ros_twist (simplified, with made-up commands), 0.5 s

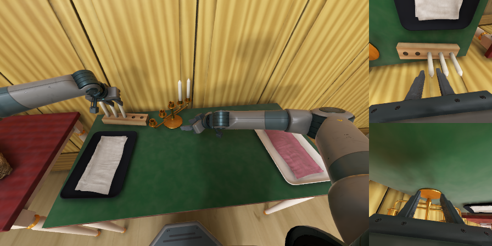R 660 -68 59, 55 50 -67, -67 74 0, 60. L 747 310 171, 57 3 -82, -5 100 0, 36. Base. Camera 136 -7 637, 68 -6 -73, -9 -100 0

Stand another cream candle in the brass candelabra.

right_twist: {linear: {x: 0.001, y: 0.000, z: -0.001}, angular: {x: 0.00, y: 0.00, z: 0.00}}
right_gripper: {position: 0.060}
left_twist: {linear: {x: 0.045, y: -0.001, z: -0.065}, angular: {x: 0.00, y: 0.00, z: 0.00}}
left_gripper: {position: 0.036}
cmd_vel: {linear: {x: 0.000, y: 0.000}, angular: {z: 0.000}}
